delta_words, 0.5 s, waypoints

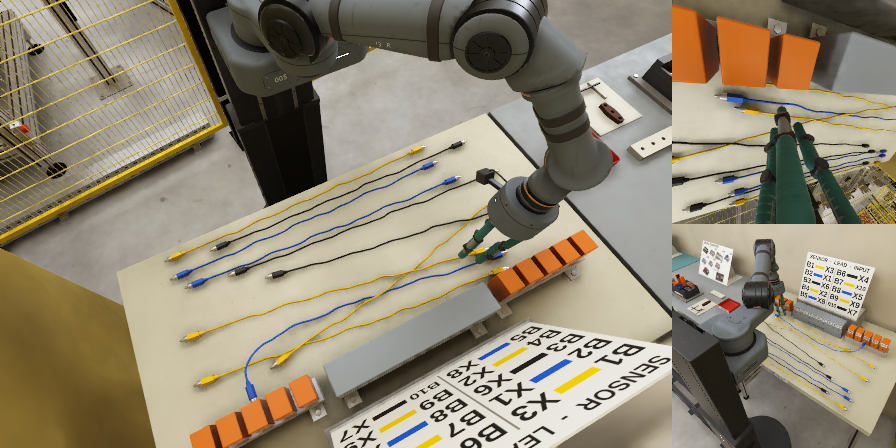R 267 749 308, -24 97 -8, -21 -13 -97, 30. Base. Camera 1683, -3 89 45, 100 4 0

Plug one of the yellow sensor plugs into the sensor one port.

R right 55 down 42 away 11 ccw 2 B500500500
